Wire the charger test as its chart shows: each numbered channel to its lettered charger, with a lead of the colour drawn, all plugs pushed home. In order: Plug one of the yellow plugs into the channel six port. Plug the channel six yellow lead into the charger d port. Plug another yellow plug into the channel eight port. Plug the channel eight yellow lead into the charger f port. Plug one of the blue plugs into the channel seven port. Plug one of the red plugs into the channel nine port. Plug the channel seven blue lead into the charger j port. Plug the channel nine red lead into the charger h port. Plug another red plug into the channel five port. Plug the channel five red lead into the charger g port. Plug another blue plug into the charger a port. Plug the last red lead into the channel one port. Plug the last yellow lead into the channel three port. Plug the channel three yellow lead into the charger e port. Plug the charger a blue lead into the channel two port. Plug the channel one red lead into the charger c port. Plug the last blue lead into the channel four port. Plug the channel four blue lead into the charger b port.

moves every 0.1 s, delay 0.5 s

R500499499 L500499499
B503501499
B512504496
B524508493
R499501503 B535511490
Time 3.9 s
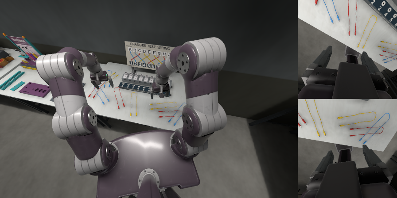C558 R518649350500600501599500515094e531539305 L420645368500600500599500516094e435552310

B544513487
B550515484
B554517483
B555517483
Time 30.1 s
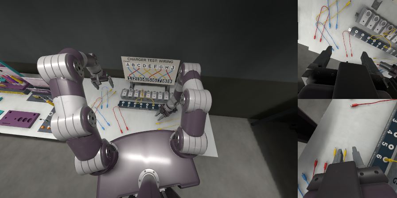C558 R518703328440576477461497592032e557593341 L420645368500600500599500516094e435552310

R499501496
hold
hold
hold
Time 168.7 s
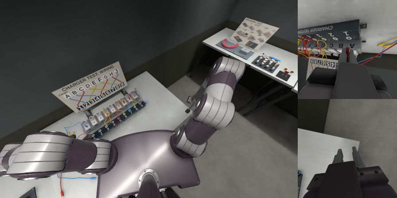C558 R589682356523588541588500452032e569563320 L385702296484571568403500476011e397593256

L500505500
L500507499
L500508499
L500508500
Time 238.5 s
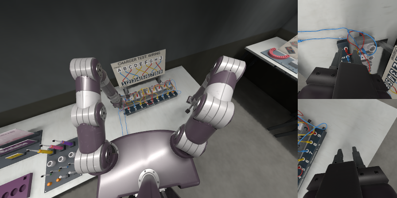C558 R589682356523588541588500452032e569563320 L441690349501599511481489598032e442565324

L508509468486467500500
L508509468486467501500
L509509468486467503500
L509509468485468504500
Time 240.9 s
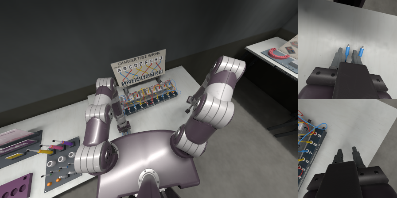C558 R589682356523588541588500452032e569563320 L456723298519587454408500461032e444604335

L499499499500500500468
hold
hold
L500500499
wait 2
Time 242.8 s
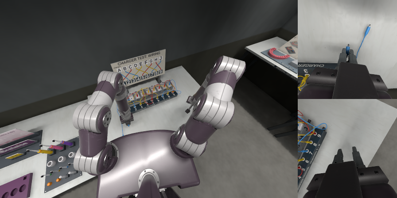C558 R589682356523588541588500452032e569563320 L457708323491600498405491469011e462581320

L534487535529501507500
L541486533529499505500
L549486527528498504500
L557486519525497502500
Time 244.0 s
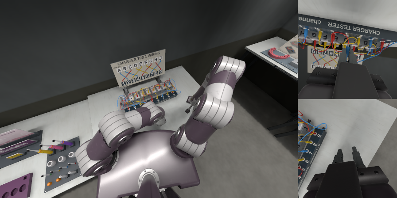C558 R588682356523588541588500452032e568563321 L500698359465549580408499460011e501605297

hold
hold
hold
hold
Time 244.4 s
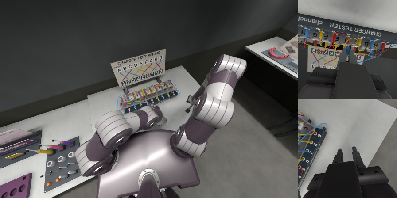C558 R588681356523588541588500452032e569562321 L501697359465549580408500460011e497607293

hold
hold
hold
hold
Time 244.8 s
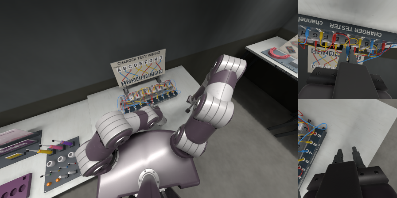C558 R588681356523588541588500452032e568562321 L500697359465549580408500460011e496607293

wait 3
L497499506
L495499515
L495500522
L494500525
L493499527
L493500526
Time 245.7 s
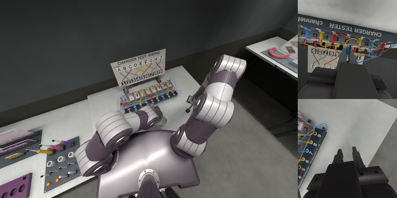C558 R588681356523588541588500452032e568562321 L500697361465549580408500460011e496607294

L495509518
L497519510
L499520504
L499517499500501500500
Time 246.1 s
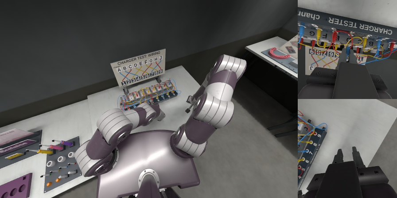C558 R588681356523588541588500452032e568562321 L497698372465550579408499460011e493610300

L496510496
L493503494
L490499492
L487499490
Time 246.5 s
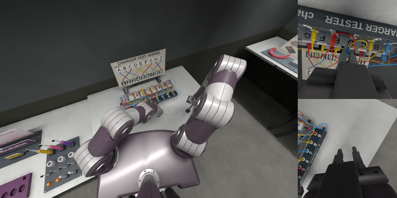C558 R588681356523588541588500452032e569562320 L496704378465549580409499460011e492617303

L488499491
L491499494
L498499499
L504499502
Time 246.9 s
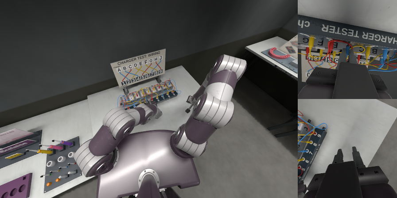C558 R588681356523588541588500452032e568562320 L494707376465550580408499461011e491619303

L507499504
L507499504
L504499502
hold
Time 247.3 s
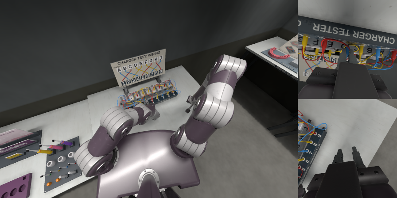C558 R588681356523588541588500452032e569562321 L491707374465549580408499460011e490618303

hold
hold
L499501499
L499504499
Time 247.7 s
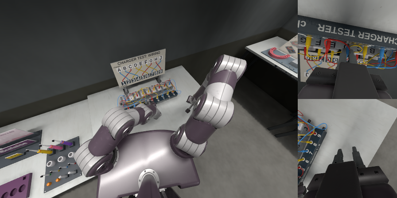C558 R588681356523588541588500452032e568562320 L493707376465549580408499460011e491619303

L499506499
L499508499
L498510498
L498511498
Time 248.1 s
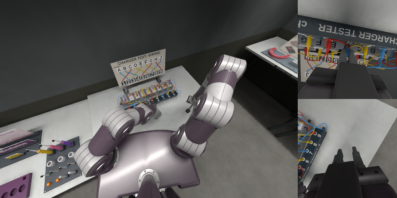C558 R588681356523588541588500452032e569562321 L493707376465549580408499460011e491619303

L498511499
L498510498
L498511498
hold
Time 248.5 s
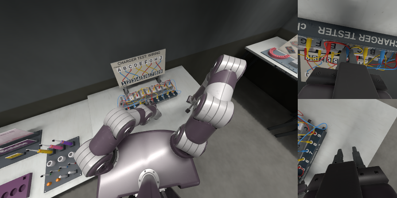C558 R588681356523588541588500452032e569562321 L493709376465548580408500460011e491622303

hold
hold
L498505498
L499501498
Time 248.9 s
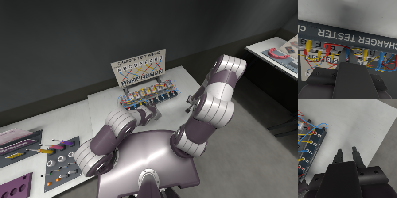C558 R588681357523588541588500452032e569562322 L494710377464546581408500460011e491624304

hold
L499500498499500499517
hold
L500500498499500500500
L500499499
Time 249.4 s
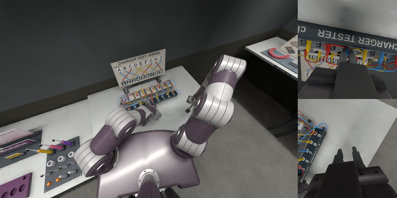C558 R588681356523588541588500452032e569562321 L494710376465548581408500460011e491622303

L500498498
L502493493
L504487487
L506483483
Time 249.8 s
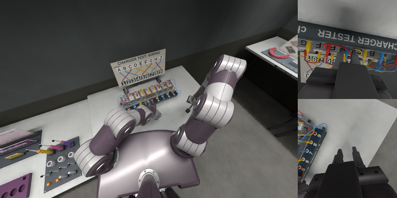C558 R588681356523588541588500452032e568562320 L493710375465549580408500460028e491622303

L506483482
L504489489
L500496496
hold
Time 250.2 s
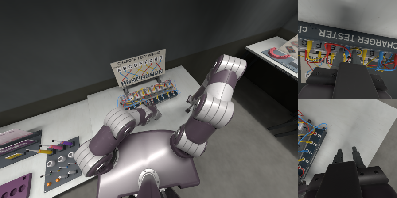C558 R588681356523588541588500452032e569562320 L494708373465550580408499460028e492618301

L499499500
hold
hold
L500498498
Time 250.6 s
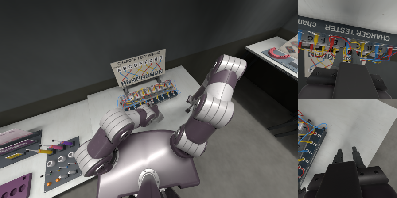C558 R588681356523588541588500452032e568562321 L497703368465550580408499460028e493613299

hold
hold
hold
L496484498497503504504
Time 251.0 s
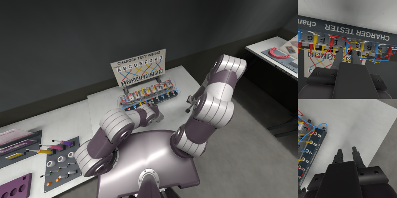C558 R588681356523588541588500452032e568562321 L497703368465550580408499460028e493613298

L490470496493507509500
L477473491488512516500
L466483487483516523500
L463490485481518525500
L464494486480520525500
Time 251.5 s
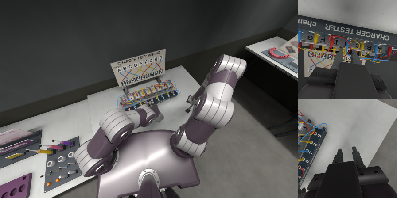C558 R588681356523588541588500452032e568562320 L496702368465550579408498461030e493610298

L465496486480521525500
L466497486480521524500
L468497487480522522500
L469497487480523521500
